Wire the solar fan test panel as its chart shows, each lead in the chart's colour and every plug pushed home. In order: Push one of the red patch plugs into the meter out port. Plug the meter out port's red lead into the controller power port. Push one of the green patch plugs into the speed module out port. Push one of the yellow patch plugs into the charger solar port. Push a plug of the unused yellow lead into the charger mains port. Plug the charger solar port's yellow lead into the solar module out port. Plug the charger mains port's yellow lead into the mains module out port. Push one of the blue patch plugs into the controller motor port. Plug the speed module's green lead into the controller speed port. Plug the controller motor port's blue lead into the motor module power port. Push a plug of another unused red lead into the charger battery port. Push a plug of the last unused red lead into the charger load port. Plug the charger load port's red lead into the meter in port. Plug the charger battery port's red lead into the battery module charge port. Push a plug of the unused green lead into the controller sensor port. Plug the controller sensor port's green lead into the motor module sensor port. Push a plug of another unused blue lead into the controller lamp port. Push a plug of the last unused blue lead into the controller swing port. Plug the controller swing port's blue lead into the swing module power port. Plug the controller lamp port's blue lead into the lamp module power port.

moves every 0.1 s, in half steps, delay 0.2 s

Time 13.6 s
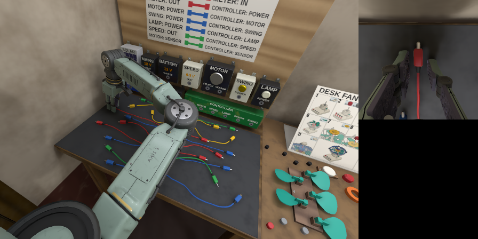C543 R430624404479597509539500592026e506578335

hold
hold
hold
hold
R502482501500504500500
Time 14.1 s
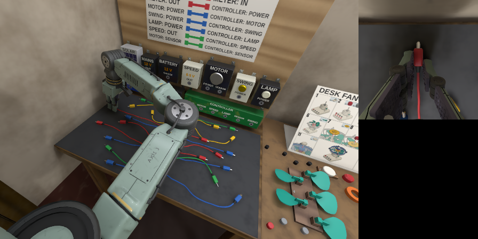C543 R430625403479597509539500592012e506578335

R506460500500512500500
R522442497500528500500
R546436494500544500500e526454471
R579452490500556500500e548458455
R606468486500566500500e563468443
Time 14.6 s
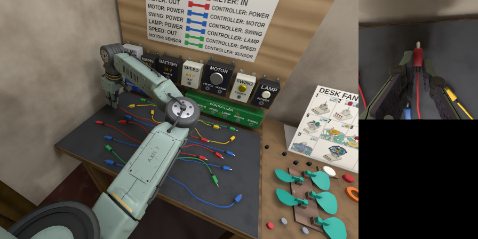C543 R432617403480597511548500587012e507575333

R615488483499566502500e567478436
R619498484499566502500e561482436
R623504484500568500500e555484436
R621506485498568499500e545484439
R620506487498568499500e537484445
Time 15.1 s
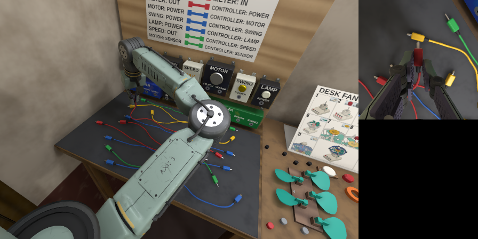C543 R459610399488597521589501546012e523566318

R616508492500568500500e528484452
R606514503501562498500
R591520517501554498500
R556522527501540498500
R532522530501530498500
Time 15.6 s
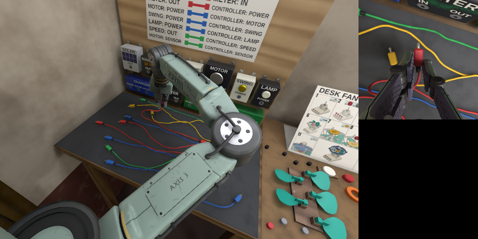C543 R492612397503597524599501484012e533563304

R513512519501516498500
hold
hold
R498500499
hold
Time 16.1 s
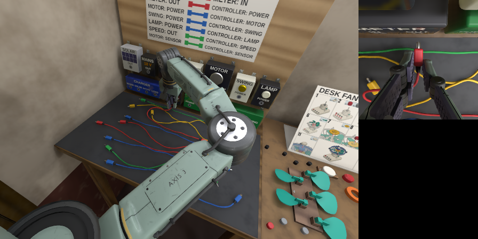C543 R500616402509597523592500462012e532564306

hold
R501502509497498501500
R505504516497496501500
R506504519
R505500516
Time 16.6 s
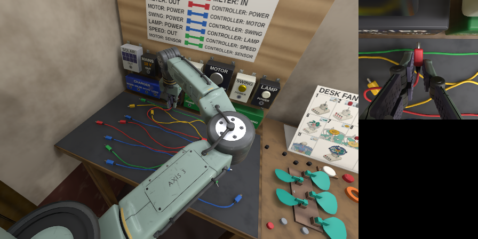C543 R500616404509597522593500463012e531565307

R506498515e493498508
R508500520e493496508
R511500525
R513500530
hold
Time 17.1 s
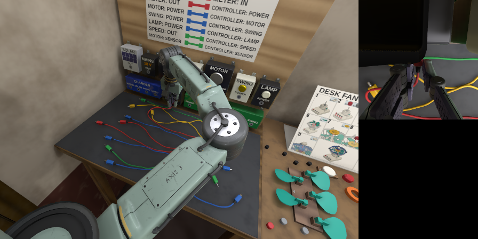C543 R501616406507598519593500464012e529565310

hold
hold
R513508525502500501500
R512506527497502503500
R512506527500502500500
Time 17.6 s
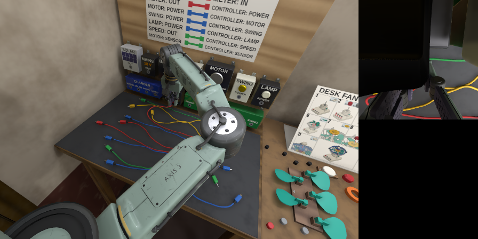C543 R501615406507598518593500464012e528565311

hold
R503504503496500501500
hold
hold
hold
